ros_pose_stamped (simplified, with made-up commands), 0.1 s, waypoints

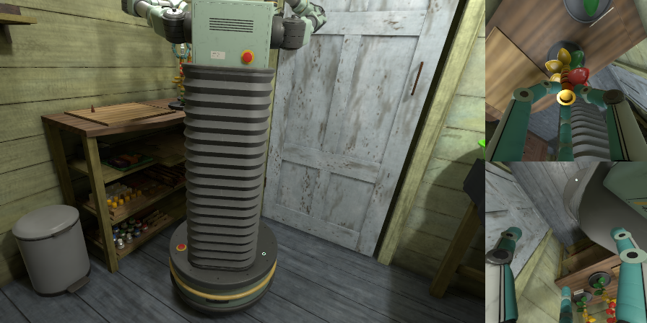R 239 -138 1171, 0 0 -100, 0 100 0, 142, tips 0 -82 147, 71 41 147, -71 41 147. L 513 328 1096, 0 0 -100, 78 -62 0, 30, tips 0 23 146, 21 -4 145, -22 -13 147. Base. Camera -1017 -82 1117, 92 1 -39, 4 -100 6
right_pose: {position: {x: 0.2385, y: -0.1379, z: 1.1709}, orientation: {x: 0.000, y: -1.000, z: 0.000, w: 0.001}}
right_gripper: {position: 0.1421}
right_thumb: {thumb_x: 0.0000, thumb_y: -0.0818, thumb_z: 0.1467}
right_index: {index_x: 0.0708, index_y: 0.0408, index_z: 0.1467}
right_middle: {middle_x: -0.0707, middle_y: 0.0408, middle_z: 0.1467}
left_pose: {position: {x: 0.5133, y: 0.3281, z: 1.0962}, orientation: {x: 0.901, y: 0.434, z: 0.000, w: 0.002}}
left_gripper: {position: 0.0303}
left_thumb: {thumb_x: 0.0000, thumb_y: 0.0225, thumb_z: 0.1459}
left_index: {index_x: 0.0209, index_y: -0.0044, index_z: 0.1453}
left_middle: {middle_x: -0.0218, middle_y: -0.0133, middle_z: 0.1466}
base: {forward: 0.0000, left: 0.0000, turn_left: 0.000}

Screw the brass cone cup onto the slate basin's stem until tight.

right_pose: {position: {x: 0.2389, y: -0.1381, z: 1.1708}, orientation: {x: 0.000, y: -1.000, z: -0.001, w: 0.001}}
right_index: {index_x: 0.0707, index_y: 0.0408, index_z: 0.1468}
left_pose: {position: {x: 0.5109, y: 0.3313, z: 1.1165}, orientation: {x: 0.901, y: 0.435, z: 0.000, w: 0.002}}
left_gripper: {position: 0.0295}
left_thumb: {thumb_x: 0.0000, thumb_y: 0.0215, thumb_z: 0.1459}
left_index: {index_x: 0.0193, index_y: -0.0057, index_z: 0.1450}
left_middle: {middle_x: -0.0206, middle_y: -0.0134, middle_z: 0.1466}
base: {forward: 0.0000, left: 0.0002, turn_left: 0.001}
